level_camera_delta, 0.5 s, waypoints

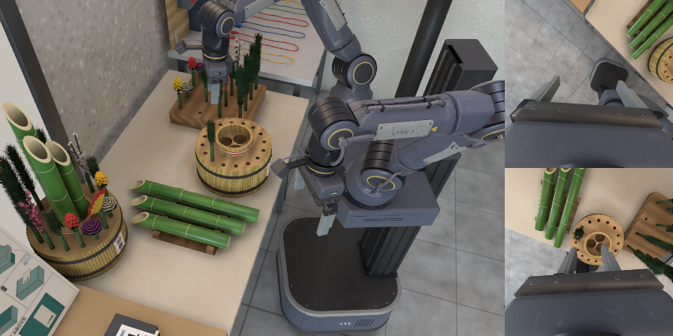R -83 773 972, -7 100 -1, -21 0 98, 46. L 141 709 540, -3 100 -1, -31 0 95, 110. Base. Camera 1142, 2 74 67, 100 -3 0

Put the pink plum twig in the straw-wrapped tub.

R528502703496511516505 L500500501500500500500 B500500500
